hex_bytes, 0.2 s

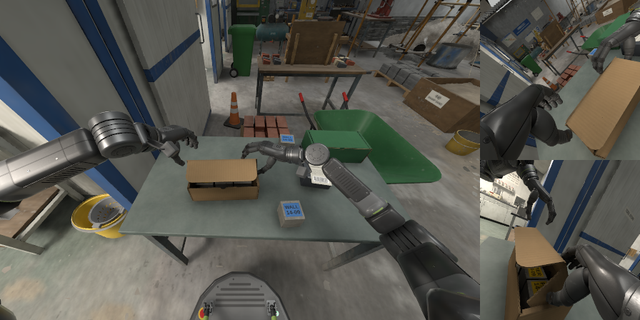R 45 447 398, -59 80 7, -69 -55 46, 66, tips 15 6 125, 21 86 125, 4 87 125, -12 85 122, -27 87 109. L -169 366 370, 9 98 17, -38 20 -90, 57, tips 15 -11 125, 21 -83 126, 4 -83 125, -13 -83 122, -27 -85 109. Base. Head 0 45. Camera 601, 0 73 68, 100 0 0

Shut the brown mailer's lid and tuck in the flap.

80080080080080080082E7FE8158008007F38008008008008008008008008008009727A08437197B467A67C800800800800800800800800800800800800800800800800800800800800
